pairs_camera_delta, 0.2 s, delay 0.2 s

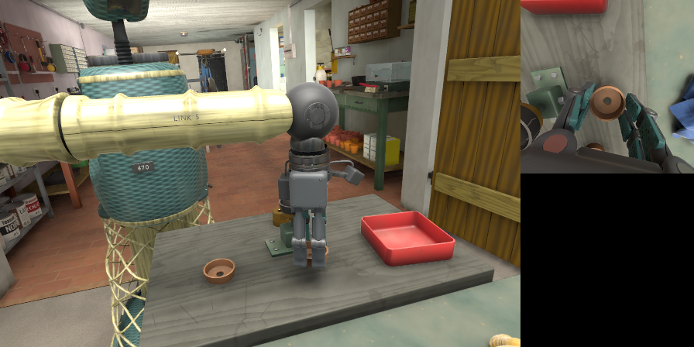R 87 127 530, 7 94 33, -22 33 -92, 52. Camera 362, -8 -94 -33

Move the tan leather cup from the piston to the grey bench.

position x=+2 y=+39 z=+12 rotation rx=-0.3 ry=+0.2 rz=+0.0 grip=-6
